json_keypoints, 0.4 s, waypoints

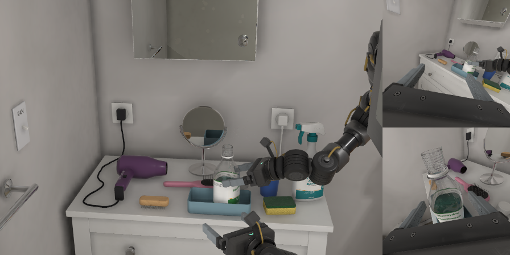R 451 -454 121, 90 -27 -34, -29 -96 1, 102. L 452 -96 166, 57 -82 -4, -82 -57 0, 100. Camera 412 950 800, 11 -93 -35, -99 -12 0
{"right": {"points": [343.6, -421.6, 161.8, 469.0, -396.0, 120.3, 433.9, -512.6, 120.9]}, "left": {"points": [383.6, 2.0, 170.1, 403.3, -130.6, 165.7, 501.6, -61.7, 165.6]}}

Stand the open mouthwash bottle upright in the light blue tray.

{"right": {"points": [289.3, -404.6, 191.5, 414.8, -379.2, 150.2, 379.6, -495.7, 150.8]}, "left": {"points": [383.3, 2.1, 170.0, 403.1, -130.6, 165.9, 501.3, -61.6, 165.9]}}
